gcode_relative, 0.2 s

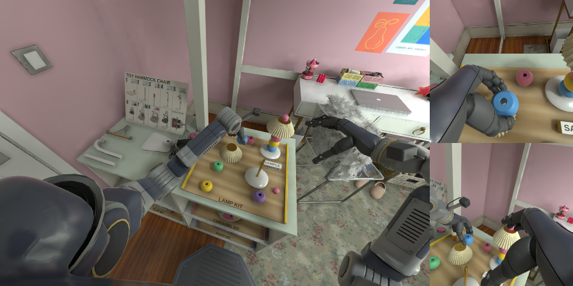R 475 -151 342, 17 58 -79, 89 25 38, 96, tips 15 -12 123, 21 106 124, 4 106 125, -13 107 122, -28 104 102. L 607 62 145, 6 -42 -90, -89 -43 14, 44, tips 15 -17 124, 24 -76 125, 7 -77 125, -10 -42 57, -22 -41 51. Base. Camera 95 37 677, 63 20 -75, 31 -95 1

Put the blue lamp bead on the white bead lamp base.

T2 G91 G1 X-30.4 Y-30.3 Z20.2 A-0.3 B0.0 C-0.2 S29.6
